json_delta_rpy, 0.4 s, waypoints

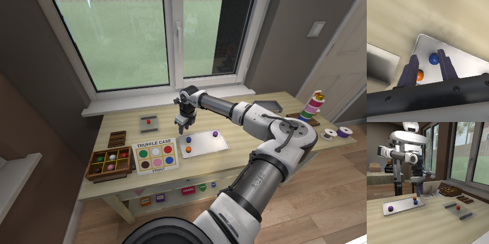R 749 -158 845, 11 8 -99, 57 -82 0, 36. Base. Camera 250 -22 1376, 71 -19 -68, -26 -97 0

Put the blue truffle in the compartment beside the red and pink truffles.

{"arm": {"position": {"x": -19.7, "y": -23.5, "z": -33.1}, "rotation": {"roll": -0.6, "pitch": 0.6, "yaw": -4.8}}, "base": {"forward": 0.1, "left": 0.1, "turn_left": 0.0}}
